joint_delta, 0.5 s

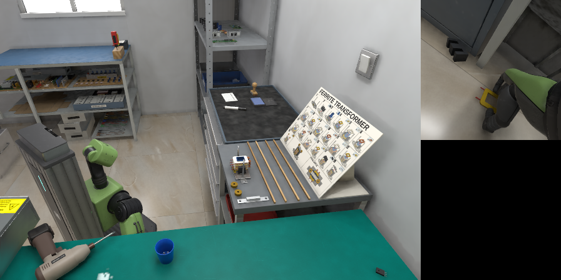R joints -26 38 94 -44 64, 330 -440 -4, 2 -1 -100, 77 -64 2, 25, tips 14 19 107, 16 76 107, 6 44 67, -9 34 66. Torso joints 27. Base. Camera -349 -1023 1519, 65 54 -54, 63 -77 -1

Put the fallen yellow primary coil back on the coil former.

R502498492504498518t501482506i500503501m500500500r500500500 B500500500
